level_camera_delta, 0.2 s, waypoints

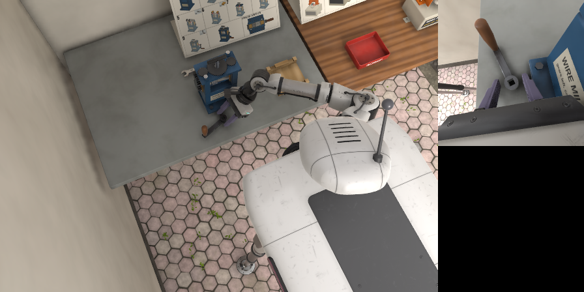R 3 1568 675, -57 76 -30, -46 0 89, 47. Base. Camera 1587, -1 94 34, 100 1 0

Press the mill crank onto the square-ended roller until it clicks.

R500500501500501499460
